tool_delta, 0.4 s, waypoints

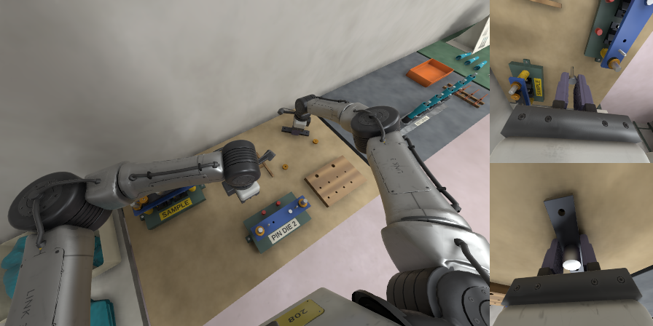R 268 684 553, 1 100 1, 23 -1 97, 30. L -9 469 154, 0 100 1, 51 1 -86, 12. Base. Head -24 62. Camera 700, 0 89 46, 100 0 0

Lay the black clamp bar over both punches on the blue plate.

R497486455500500485470 L500500500500500500488
